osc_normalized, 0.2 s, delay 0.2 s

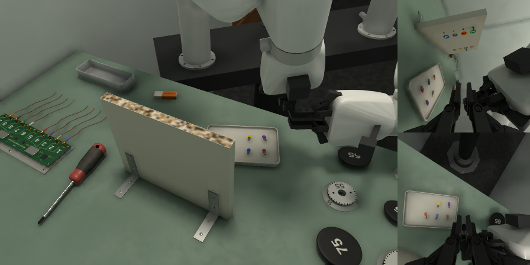R 550 -233 938, -29 18 -94, 19 97 13, 7. L 593 -218 917, -21 -98 0, -17 3 99, 10. Camera 997 -475 1339, -70 10 -71, 20 98 -6

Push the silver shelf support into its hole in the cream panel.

[0.018, -0.006, 0.002, 0.000, 0.000, 0.000, 1.00, 0.000, 0.000, 0.000, 0.000, 0.000, 0.000, 0.78]
